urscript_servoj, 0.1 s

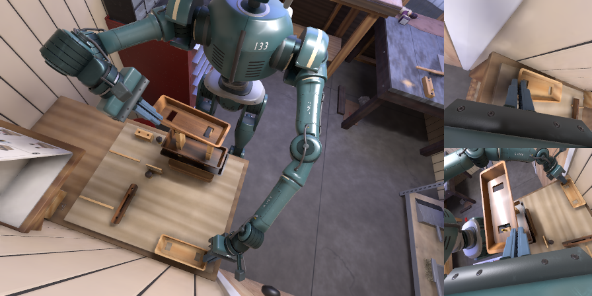R joints 84 41 -49 93 -65 101 -19, 445 -132 381, -11 58 -80, 97 -11 -21, 3. L joints 78 14 -111 35 -48 31 7, 716 124 37, 49 -43 -75, -1 -87 50, 4. Torso joints 468. Base. Camera 682 63 828, -44 -2 -90, -30 95 12
servoj([1.4662, 0.7161, -0.8622, 1.6160, -1.1374, 1.7617, -0.3320]) # right
rq_move(248) # right
servoj([1.3544, 0.2522, -1.9448, 0.6044, -0.8321, 0.5336, 0.1229]) # left
rq_move(245) # left
set_torso([0.468])
set_base([0.000, 0.000, 0.0000])

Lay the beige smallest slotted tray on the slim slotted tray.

servoj([1.4607, 0.7040, -0.8599, 1.6471, -1.1104, 1.7827, -0.3538]) # right
rq_move(255) # right
servoj([1.3556, 0.2489, -1.9495, 0.6014, -0.8356, 0.5350, 0.1252]) # left
rq_move(255) # left
set_base([0.000, 0.000, 0.0002])
